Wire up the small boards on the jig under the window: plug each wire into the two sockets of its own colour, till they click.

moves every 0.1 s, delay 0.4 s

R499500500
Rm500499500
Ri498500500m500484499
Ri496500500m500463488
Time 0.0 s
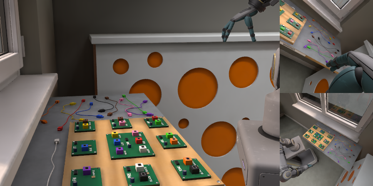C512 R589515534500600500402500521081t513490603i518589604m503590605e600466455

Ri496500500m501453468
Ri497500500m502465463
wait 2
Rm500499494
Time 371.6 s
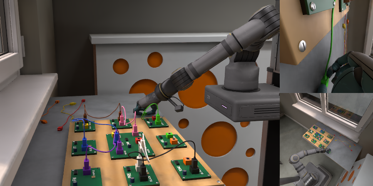C512 R504583530489577563401498485006t514526591i515553592m506536562e598501499

Rt501506497i502494496m500500497
Rt501508497i501492496
hold
Rt501509497i501492497m500500497
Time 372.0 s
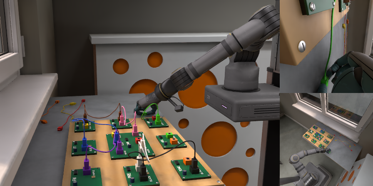C512 R504583530489577563401498485005t514526590i515550592m506536562e598501499

hold
Rm500500497
R499501501
Rt502509496m500500497
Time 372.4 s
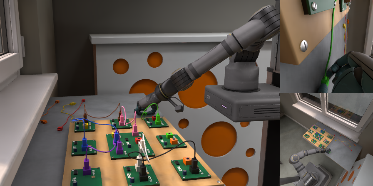C512 R504584530489577563401498485003t514527590i515548591m506536558e598501499

R499499501
R499495501
R499489501
R499482501t501508496i501493497m500501499
R500479501t501505498i501496499
R500479501t501504498i501497499
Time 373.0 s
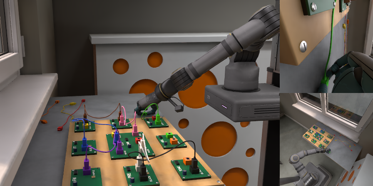C512 R504583530489577563401498485003t514527590i515548591m506537554e598501499

R500484501
hold
R499495501
hold
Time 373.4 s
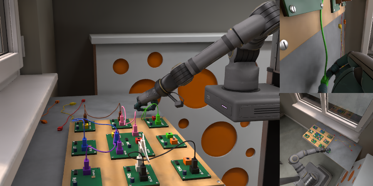C512 R504579530489577563401498485004t514527590i515548592m506537553e599498501

hold
hold
R500491501
R500481501499501500500
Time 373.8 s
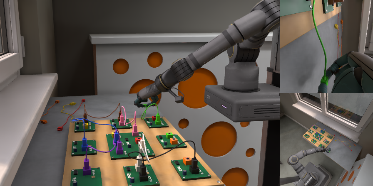C512 R504576530489577563401498485004t515527590i516548592m506537553e600495502

R500466501497504502500
R499455502493507505500
R499450502489511508500
R500450502486514511500
